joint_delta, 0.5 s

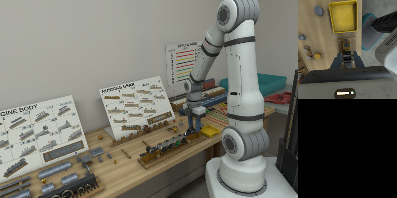R joints 65 4 139 0 36 77, 193 -287 932, -1 0 -100, -63 78 1, 37. Torso joints 466. Base. Camera 289 590 1403, 13 -94 -33, -99 -11 -9

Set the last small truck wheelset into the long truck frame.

R504506505507486491490 B500500500
